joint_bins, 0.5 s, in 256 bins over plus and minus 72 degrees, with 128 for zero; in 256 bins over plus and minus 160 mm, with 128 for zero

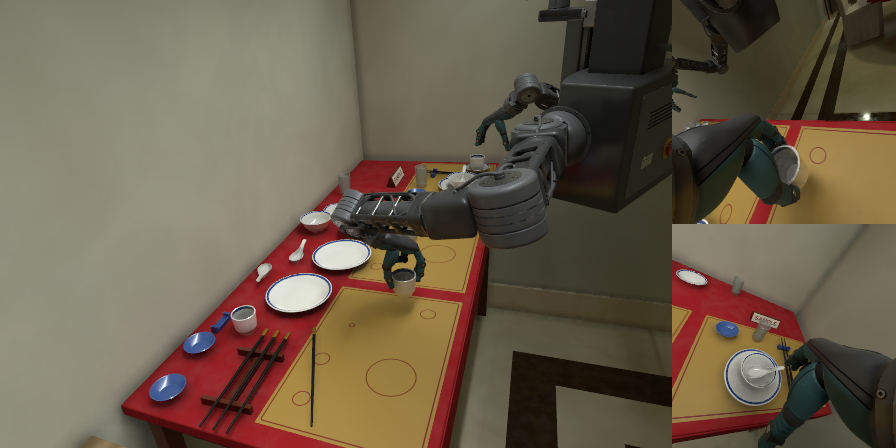R joints 36 52 -30 133 43 -97 50, 470 -223 937, 0 0 -100, 100 0 0, 96, tips 15 -12 123, 21 106 124, 4 106 125, -13 107 122. L joints 84 119 -100 118 121 -86 -110, 208 481 845, -1 0 -100, 25 97 0, 48, tips 15 -15 124, 24 -78 125, 6 -78 125, -10 -41 58. Torso joints 254. Base. Camera -435 1099 1435, 74 -51 -44, -61 -79 -11

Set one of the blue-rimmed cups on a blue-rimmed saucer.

128 128 128 128 128 128 128 255 128 128 128 128 128 128 128 128 128 128 128 128 128 126 129 132 128 131 134 88 128 128 128 128 128 128 128 128 128 128 127 127 128 128 128 128
